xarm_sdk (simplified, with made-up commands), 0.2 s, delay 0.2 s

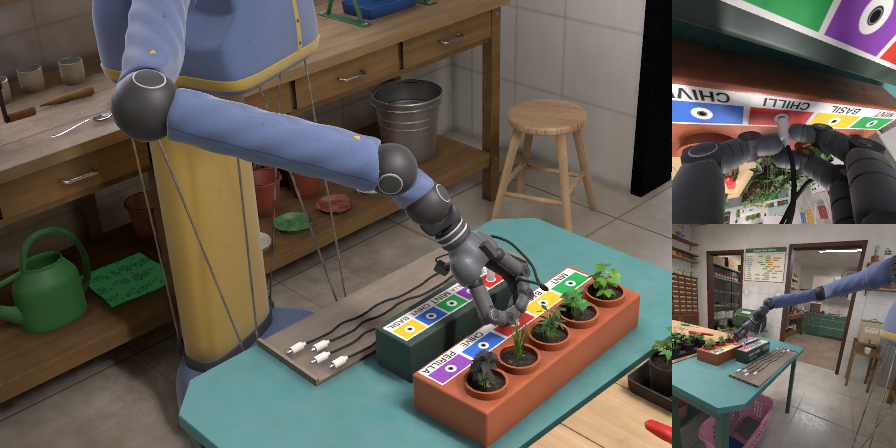R 951 -451 881, 59 17 -79, -1 98 20, 0, tips 0 -13 158, 15 14 161, -15 -1 155. Base. Camera 1500 -1843 1878, -49 73 -47, 85 52 -7
arm.set_servo_cartesian([951.5, -451.3, 881.5, 165.5, 35.5, 172.0])
arm.set_gripper_position(0)
arm.move_thumb(0.0, -13.3, 157.9)
arm.move_index(15.2, 14.0, 160.7)
arm.move_middle(-15.2, -1.4, 155.0)
base.move(0.0, 0.0, 0.0)

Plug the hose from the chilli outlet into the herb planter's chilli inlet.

arm.set_servo_cartesian([947.1, -450.4, 863.3, 165.6, 35.2, 172.1])
arm.move_thumb(0.0, 8.2, 143.3)
arm.move_index(15.2, -9.5, 148.2)
arm.move_middle(-15.2, -8.6, 149.8)
